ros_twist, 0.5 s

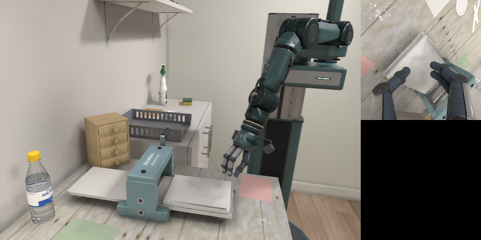R 513 -161 131, 36 -29 -89, 74 -49 46, 34, tips 0 -26 123, 10 22 123, -10 23 123. Camera 1230 -131 518, -92 -24 -32, -27 96 3

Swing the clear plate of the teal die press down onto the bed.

twist: {linear: {x: -0.039, y: 0.000, z: -0.096}, angular: {x: -0.01, y: -0.06, z: -0.07}}
gripper: {position: 0.033}
thumb: {thumb_x: 0.000, thumb_y: 0.002, thumb_z: 0.000}
index: {index_x: 0.000, index_y: 0.000, index_z: 0.000}
middle: {middle_x: 0.000, middle_y: 0.000, middle_z: 0.000}
